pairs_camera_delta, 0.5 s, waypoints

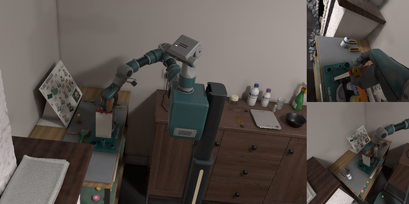R -238 34 1687, -10 84 53, -71 32 -63, 30, tips 15 24 125, 24 69 125, 6 69 125, -10 41 64, -22 39 59. Base. Camera 1194, 10 -85 -52

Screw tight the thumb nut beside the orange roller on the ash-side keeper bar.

position x=-2 y=+0 z=+0 rotation rx=+5.3 ry=-44.5 rz=-28.1 grip=-1 thumb thumb_x=+0 thumb_y=+0 thumb_z=+0 index index_x=+0 index_y=-1 index_z=+0 middle middle_x=+0 middle_y=-1 middle_z=+0 ring ring_x=+0 ring_y=+0 ring_z=+1 little little_x=+0 little_y=+0 little_z=+0 | base forward=+0 left=+0 turn_left=+0.0
